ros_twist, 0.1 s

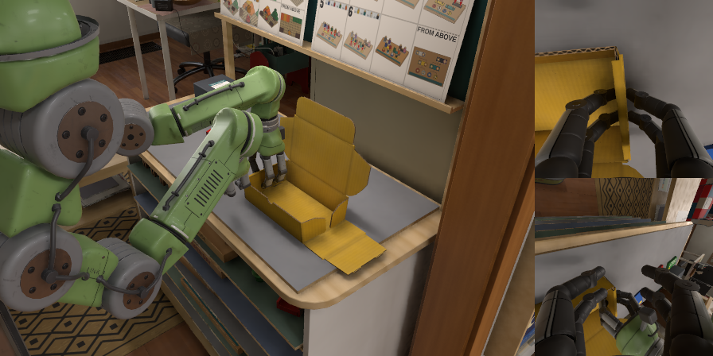R 427 51 126, 22 62 -75, -7 78 63, 50, tips 18 -33 146, 18 33 147, -18 32 147, -18 -34 147. L 562 72 40, 1 0 -100, 8 100 0, 4, tips 19 8 145, 18 -12 146, -18 -8 145, -18 12 144. Base. Camera -8 -737 718, 48 68 -56, 81 -59 -2

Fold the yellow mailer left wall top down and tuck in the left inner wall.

right_twist: {linear: {x: 0.007, y: -0.044, z: 0.010}, angular: {x: 0.06, y: 0.17, z: -0.13}}
right_gripper: {position: 0.053}
right_thumb: {thumb_x: 0.000, thumb_y: -0.025, thumb_z: 0.000}
right_index: {index_x: 0.000, index_y: 0.034, index_z: -0.001}
right_middle: {middle_x: 0.000, middle_y: 0.028, middle_z: 0.000}
right_ring: {ring_x: 0.000, ring_y: -0.027, ring_z: -0.002}
left_twist: {linear: {x: 0.000, y: 0.000, z: 0.000}, angular: {x: 0.00, y: 0.00, z: 0.00}}
left_gripper: {position: 0.000}
left_thumb: {thumb_x: 0.000, thumb_y: 0.000, thumb_z: 0.000}
left_index: {index_x: 0.000, index_y: 0.000, index_z: 0.000}
left_middle: {middle_x: 0.000, middle_y: 0.000, middle_z: 0.000}
left_ring: {ring_x: 0.000, ring_y: 0.000, ring_z: 0.000}
cmd_vel: {linear: {x: 0.000, y: 0.000}, angular: {z: 0.00}}
